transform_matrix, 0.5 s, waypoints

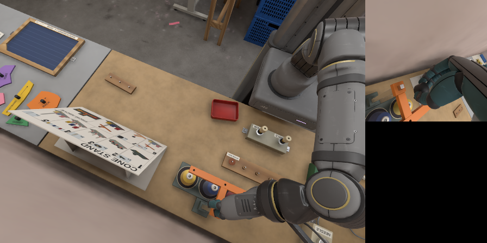R 602 -133 318, -1 0 -100, 48 -88 0, 14, tips 12 26 104, 18 52 105, 3 53 105. Base. Camera 620 -254 761, -35 -10 -93, -40 92 5
matrix: 0.875 0.484 -0.007 0.602 0.484 -0.875 0.000 -0.133 -0.006 -0.004 -1.000 0.318; gripper: 0.014; thumb: 0.012 0.026 0.104; index: 0.018 0.052 0.105; middle: 0.003 0.053 0.105
base: 0.000 0.000 0.000

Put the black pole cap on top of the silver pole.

matrix: 0.846 0.533 -0.002 0.622 0.533 -0.846 -0.006 -0.130 -0.005 0.005 -1.000 0.289; gripper: 0.001; thumb: 0.012 0.031 0.103; index: 0.017 0.048 0.104; middle: 0.003 0.049 0.104
